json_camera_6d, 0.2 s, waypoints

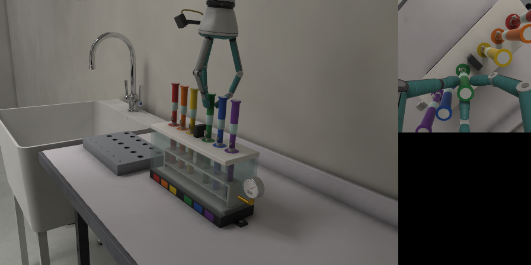R 27 -68 758, -9 94 34, 60 -23 77, 16, tips 0 -14 198, 13 8 199, -13 7 199. Base. Camera 411, 5 -95 -30
{"arm": {"position": [0.027, -0.068, 0.758], "rotation": [-0.796, -0.271, 0.540, 0.599, -0.228, 0.768], "gripper": 0.016, "thumb": [0.000, -0.014, 0.198], "index": [0.013, 0.008, 0.199], "middle": [-0.013, 0.007, 0.199]}, "base": [0.000, 0.000, 0.000]}

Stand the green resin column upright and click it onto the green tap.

{"arm": {"position": [0.027, -0.075, 0.756], "rotation": [-0.796, -0.272, 0.540, 0.599, -0.228, 0.768], "gripper": 0.031, "thumb": [0.000, -0.023, 0.199], "index": [0.020, 0.011, 0.199], "middle": [-0.020, 0.011, 0.199]}, "base": [0.000, 0.000, 0.000]}
